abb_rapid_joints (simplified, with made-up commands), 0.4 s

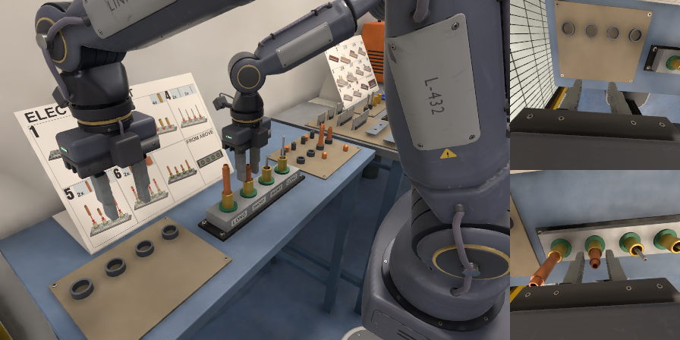R joints -40 58 -1 72 -16 64 48, 470 117 92, 0 0 -100, 0 -100 0, 34. L joints 19 18 0 86 -20 71 -13, 448 412 184, 0 0 -100, 0 -100 0, 42. Torso joints 528. Base. Camera 73 574 448, 55 -67 -50, -77 -64 0
T_ROB_R: MoveAbsJ [-39.6,57.8,-1.0,72.2,-16.4,63.9,48.0], v10, fine, tool0;
T_ROB_R: g_MoveTo 34.0;
T_ROB_L: MoveAbsJ [18.8,18.3,-0.2,85.6,-20.1,70.7,-13.0], v10, fine, tool0;
T_ROB_L: g_MoveTo 41.6;
Set_torso [527.8];
Set_base [0.0,0.0,0.0];

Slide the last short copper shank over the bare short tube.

T_ROB_R: MoveAbsJ [-40.4,54.8,-0.7,70.1,-15.8,69.0,47.5], v100, fine, tool0;
Set_base [0.0,0.1,0.0];
